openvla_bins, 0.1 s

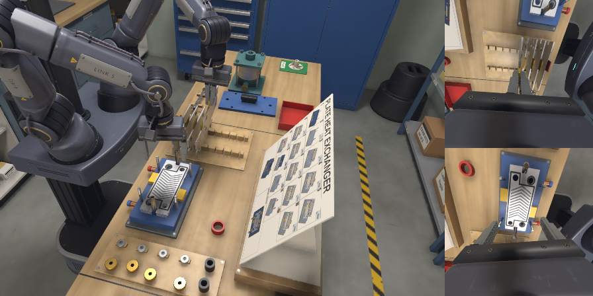R -158 21 855, -3 74 68, -100 -2 -2, 92. L -39 -150 977, -8 73 68, -98 -19 9, 3. Base. Camera 756, 4 -74 -67

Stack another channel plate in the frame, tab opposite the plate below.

128 123 126 128 110 113 214 125 129 126 130 107 128 0 128 128 128
